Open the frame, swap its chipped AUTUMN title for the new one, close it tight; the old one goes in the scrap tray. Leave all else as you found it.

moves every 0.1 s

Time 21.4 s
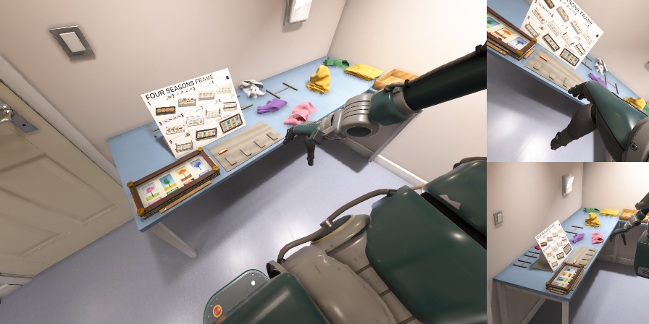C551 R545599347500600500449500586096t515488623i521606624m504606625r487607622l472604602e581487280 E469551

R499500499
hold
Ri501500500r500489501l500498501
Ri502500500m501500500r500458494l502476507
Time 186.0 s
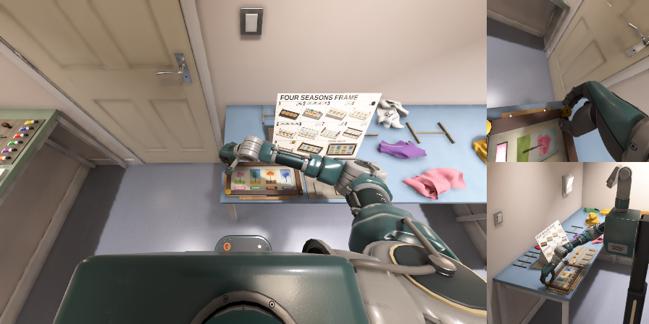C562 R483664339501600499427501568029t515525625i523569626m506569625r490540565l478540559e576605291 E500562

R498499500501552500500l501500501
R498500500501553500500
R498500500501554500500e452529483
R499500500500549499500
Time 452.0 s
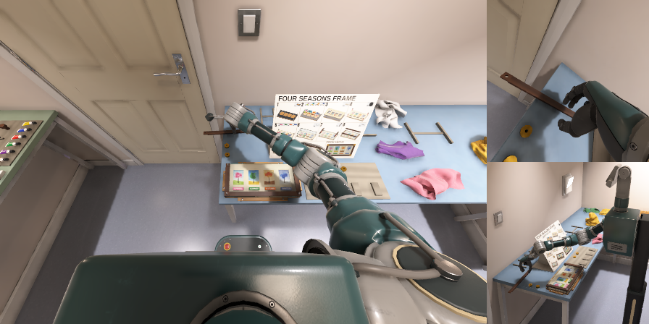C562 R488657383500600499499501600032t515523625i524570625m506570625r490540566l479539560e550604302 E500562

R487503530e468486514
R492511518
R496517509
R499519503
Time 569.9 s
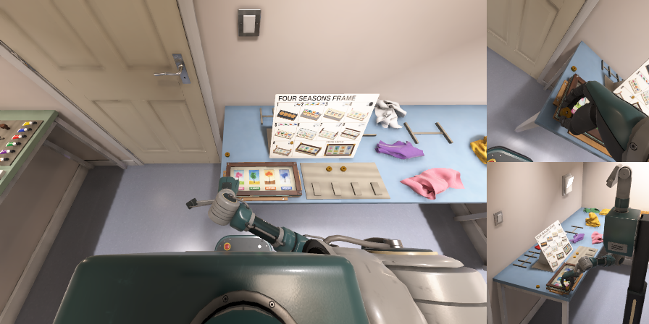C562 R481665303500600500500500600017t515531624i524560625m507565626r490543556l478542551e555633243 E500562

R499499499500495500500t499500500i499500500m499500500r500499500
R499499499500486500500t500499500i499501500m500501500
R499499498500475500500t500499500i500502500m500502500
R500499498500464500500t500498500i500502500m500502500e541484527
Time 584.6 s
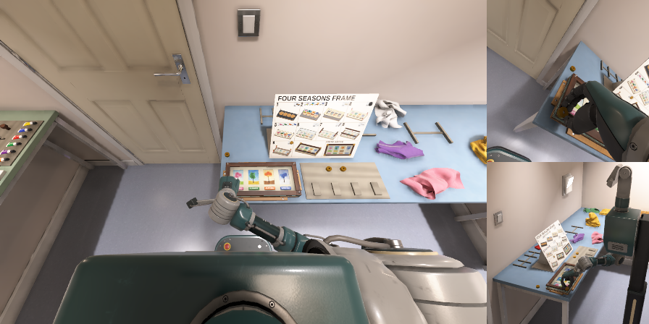C562 R481665304501600500499500600011t506535622i524563625m507560625r490542558l479541553e555633244 E500562

R497501497500489500500t509491502i500505500m500508500r500499504l500499503
R497501497500479500500t508491501m500508500l501498504
R499501499500467500500t504494500r500500502
R501500499500457500500t501497500i500501500r500500502l500499503e548479535
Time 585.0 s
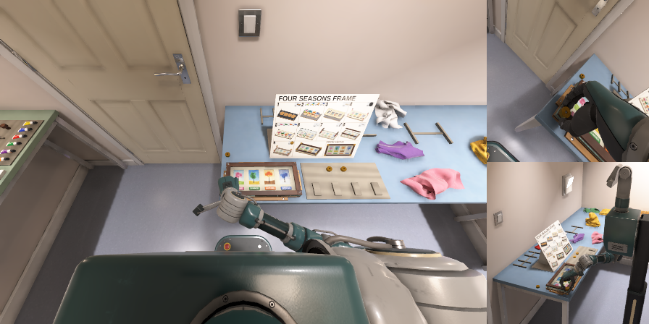C562 R481665304501600500469500595028t515525624i524568625m507569625r490541562l479539557e565630249 E500562

R502500498500452500500t500499500r500500502
R501500499499450500500r500500502
R500499499499450500500r500500502l500501501
R501499499499451501500
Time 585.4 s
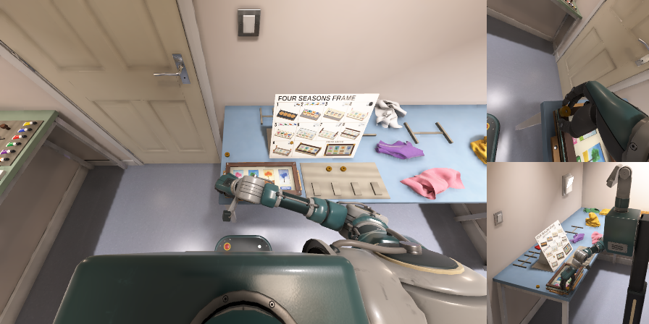C562 R481665303501600500413501549029t515524624i524569625m507569625r490541565l478538559e581617269 E500562

R501500499499451501500r500499501
R501500500499450500500
R501500501499450500500e489471544
R501500501499451500500m500499500
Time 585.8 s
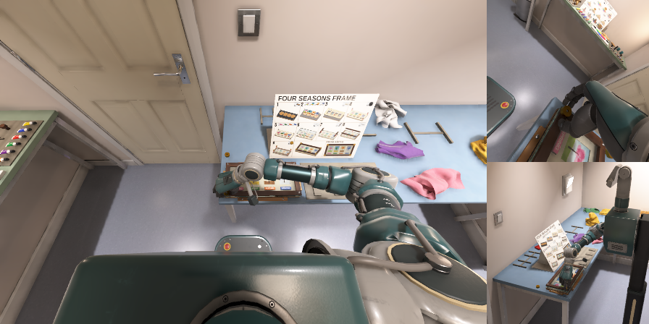C562 R482665303501600500403501477030t515524624i524569625m507570625r490540566l478539560e582602289 E500562

R500500500499451500500
R500500500500450500500
R499500501500450499500
R499500501499450499500m500498500
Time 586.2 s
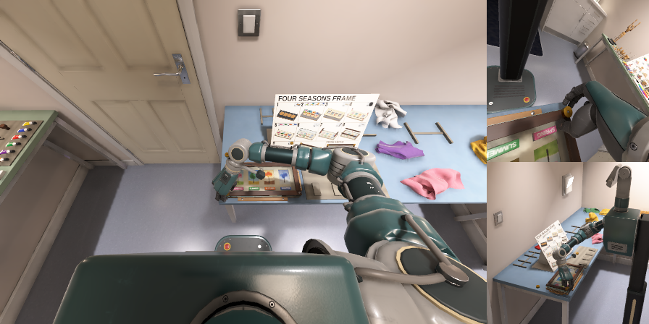C562 R483665304500600501443501418029t515524624i524569625m507570625r490540566l478539560e568598302 E500562

R498500501499450499500
R498500500500451499500m500499500
R498500500500459499500
R499500500500470499500t499500501
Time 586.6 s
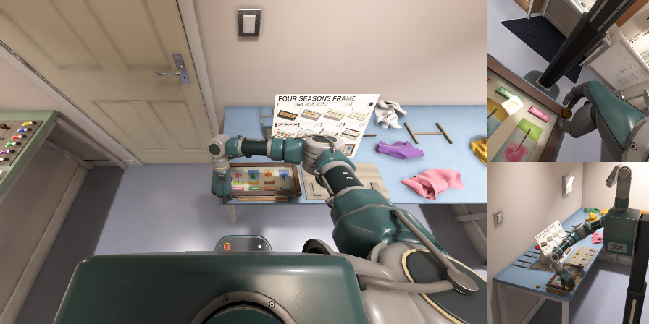C562 R482665304499600500510500400029t516525624i524569625m506568625r490540566l478539560e551595309 E500562

R499500500500483499500m500501500
hold
R499501499
hold
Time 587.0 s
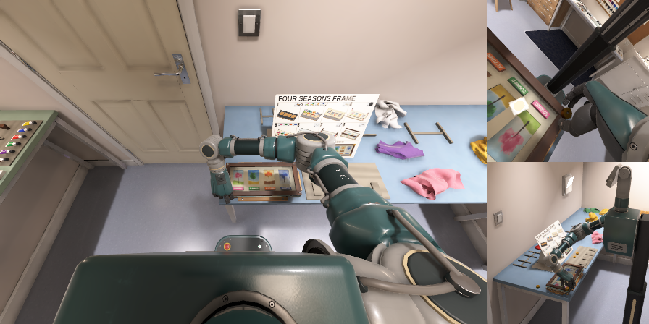C562 R482665305500600499525499403029t515525625i524569625m507569625r490540566l478539560e547594310 E500562

Rt499502500i500499500m500499500
Rt499506500i500495500m500495500
R499501499500501500500t500506500
R499501499500503500500i500495500m500495500e502498501
R500501499500506500500t500506498i500499499m500498499
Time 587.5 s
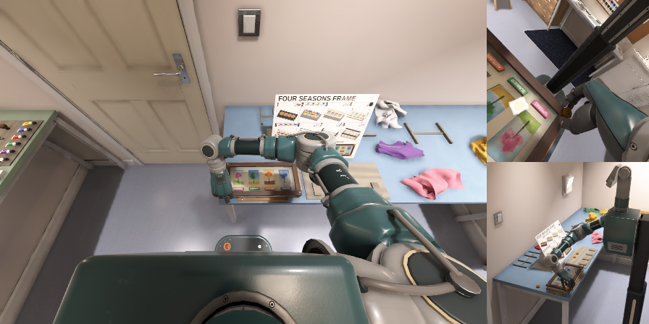C562 R482664305500600500523500403021t515529625i524564625m507566626r490540566l478539560e547593310 E500562

R500501499500515500500t501513496i499497499m499495498r500501498l501500498
R500501498500526500500t500500499i500501500m500498499r500501500l501500500
R500501498500536500500t501507499i500497500m500494499
R499500497500544500500t502515495i499493498m499489496r500500498l500500498e538508485
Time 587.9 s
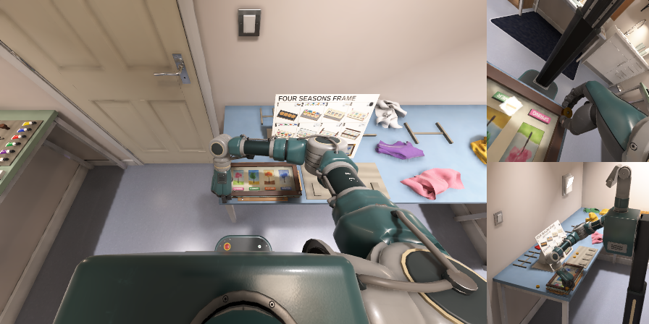C562 R483665304500600500488500401018t514531624i523562625m507567626r490541566l479539559e556596307 E500562

R499500498500548500500t503524491i499489496m499485494
R499500498500549501500t503521492i499492497r500500497l501500497
R498499498501549501500t505517494i499495498r500500497l501501498
R498499498501549501500i499497499m498487495r500500497l501501498e536504475
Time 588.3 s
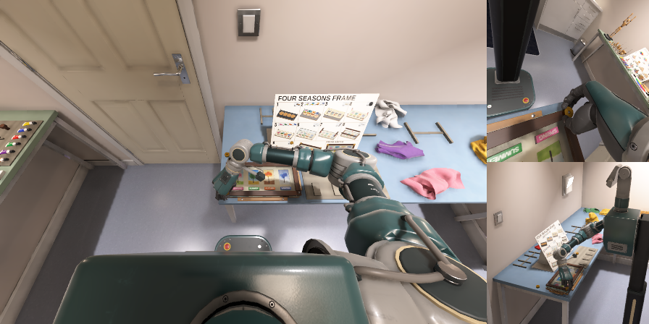C562 R482665303501600500425500434013t509534623i523557623m508567626r490541562l479540556e573599298 E500562

R498499499500549501500t510512497i499500501m498489497r500500497l500500498
R497499499500549501500t508504499i500503501m498492497r500500497l500500498
R497499501501549501500t501500500l500500498
R498499503501549500500t497495501i501503501m499495498r500501497l500501498
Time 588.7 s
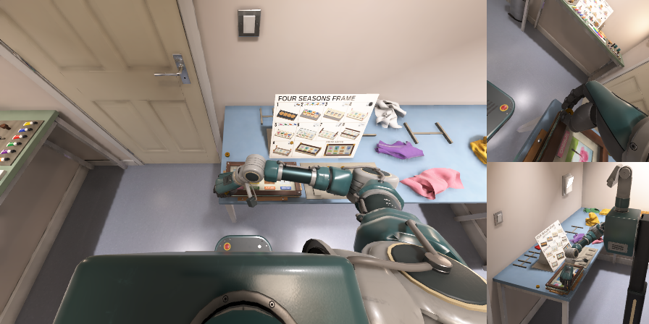C562 R482665303500600499400500500008t519539622i523559624m506566626r490540559l479540553e584604286 E500562

R500500502500549500500t495499500r499501498
R501500502501550500500t497506498i500499500m500493498r499501499l500501499
R501501502501550499500t499510497i499497499m499491497r499502499
R500501501501550499500t499509497l500501499
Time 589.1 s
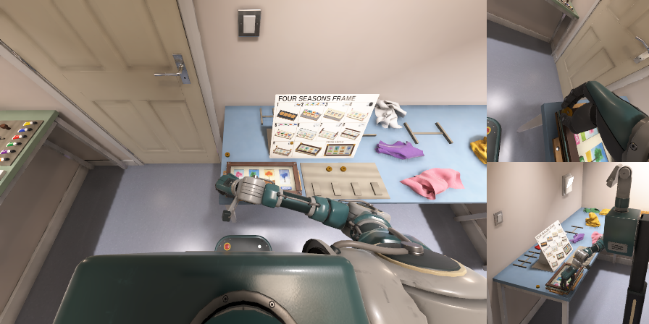C562 R481665303499600499420500560013t516536623i523560625m507568626r490541557l478541552e580619265 E500562

R500501503501550499500t500508498
R501502503500549499500t500506499i500499500
R502502501500541498500i500501500e457519472
R502503501500530498500t501505498i500502500m500492497r500500499
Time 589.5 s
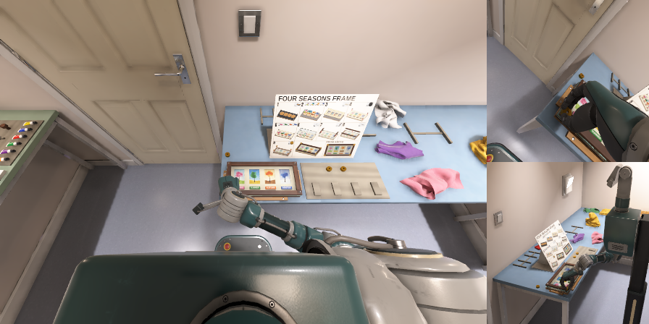C561 R481664304498600500485500599011t514537623i523557624m506568626r490543556l478542551e562631248 E500562

R503503501500517498500t503503499i500504501
R504503501500507498500t504501500i500506502m500493498r500500501
R504503500t503502500l501499501
Rt501503499l501499502
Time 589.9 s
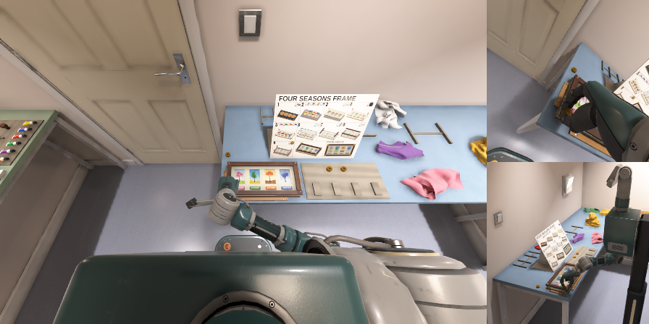C562 R480664304499600500500500600010t517537623i523556623m507568626r490543557l478541552e557632245 E500562

Rt500501499r500499501
R504503500500499498500i500503501m499497499r500499500l500501500
R503503500500497498500t500499501i500500499m500500499r500500499l500501499
R503502500499488498500t500498501i500501500m500501500
R503502499499478499500t500498500i500503500m500502500l500500499
